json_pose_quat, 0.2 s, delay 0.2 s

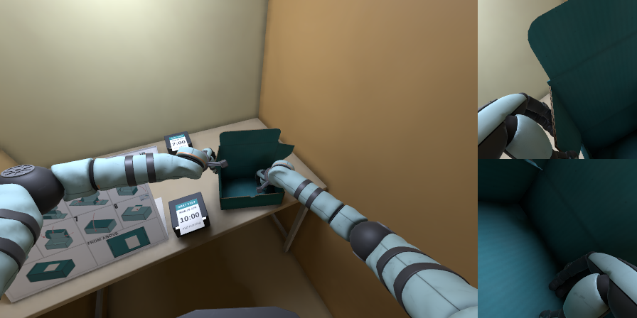R 593 -114 815, 0 0 -100, 95 32 0, 25, tips 9 20 104, 17 57 105, 4 58 105. L 573 66 967, 21 -29 -93, -97 -18 -16, 31, tips 12 -18 104, 17 -63 106, 4 -61 105. Base. Head -2 40. Camera 108 -1 1440, 73 -3 -69, -3 -100 0
{"right": {"position": [0.593, -0.114, 0.815], "rotation": [0.002, 0.584, 0.812, 0.000], "gripper": 0.025, "thumb": [0.009, 0.020, 0.104], "index": [0.017, 0.057, 0.105], "middle": [0.004, 0.058, 0.105]}, "left": {"position": [0.573, 0.066, 0.967], "rotation": [0.043, 0.747, -0.639, 0.176], "gripper": 0.031, "thumb": [0.012, -0.018, 0.104], "index": [0.017, -0.063, 0.106], "middle": [0.004, -0.061, 0.105]}, "base": [0.000, 0.000, 0.000], "head": [-0.034, 0.695]}

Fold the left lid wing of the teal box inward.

{"right": {"position": [0.592, -0.114, 0.801], "rotation": [0.001, 0.584, 0.812, 0.001], "gripper": 0.022, "thumb": [0.021, 0.023, 0.105]}, "left": {"position": [0.597, 0.020, 0.962], "rotation": [-0.079, 0.739, -0.623, 0.245], "gripper": 0.028, "index": [0.018, -0.058, 0.106]}}
